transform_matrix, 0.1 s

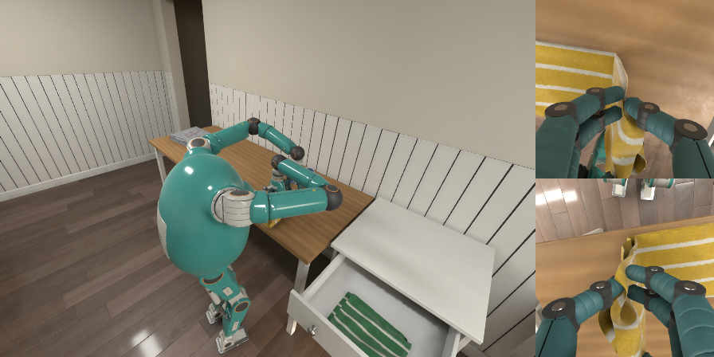R 306 -27 971, 0 -1 -100, -16 99 -1, 0, tips 0 -8 143, 12 9 145, -12 8 145. L 438 13 973, 0 -1 -100, 37 -93 1, 0, tips 0 8 144, 12 -9 146, -12 -9 146. Base. Camera -202 -765 1666, 45 73 -52, 87 -50 5
right matrix: -0.987 -0.162 0.000 0.306 -0.162 0.987 -0.007 -0.027 0.001 -0.007 -1.000 0.971; gripper: 0.000; thumb: 0.000 -0.008 0.143; index: 0.012 0.009 0.145; middle: -0.012 0.008 0.145
left matrix: 0.930 0.367 -0.002 0.438 0.367 -0.930 -0.010 0.013 -0.005 0.009 -1.000 0.973; gripper: 0.000; thumb: 0.000 0.008 0.144; index: 0.012 -0.009 0.146; middle: -0.012 -0.009 0.146
base: 0.000 0.000 0.000

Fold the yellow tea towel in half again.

right thumb: 0.000 -0.001 0.140; index: 0.012 0.002 0.142; middle: -0.012 0.002 0.143
left thumb: 0.000 -0.001 0.140; index: 0.012 -0.001 0.143; middle: -0.012 -0.001 0.143
base: -0.002 0.005 0.000
